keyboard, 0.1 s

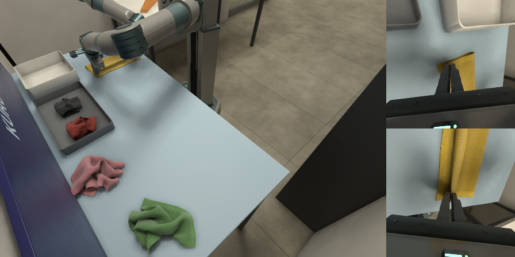R -350 739 1156, -30 88 36, -58 -47 67, 6. L -535 737 986, -31 88 36, -58 -47 67, 4. Base. Camera 765, 0 79 62, 100 0 0

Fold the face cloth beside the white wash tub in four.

L> d1 s1 z15
